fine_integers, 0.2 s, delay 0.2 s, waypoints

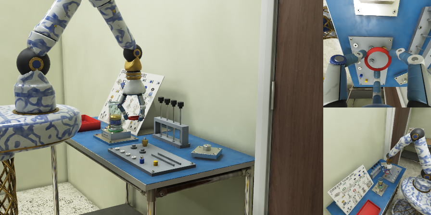R 444 -26 124, 2 -3 -100, 89 -46 3, 59, tips 0 -36 146, 34 19 146, -33 19 147. Base. Camera -327 -1491 472, 51 84 -19, 85 -52 0
44377,-2580,12387,26542,16100,9,5914,0,-3557,14618,3389,1936,14618,-3311,1888,14663,0,0,0

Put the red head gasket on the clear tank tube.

43966,6179,16950,26607,16205,32,4506,0,-2690,14383,2364,1424,14434,-2253,1312,14380,4,43,-1
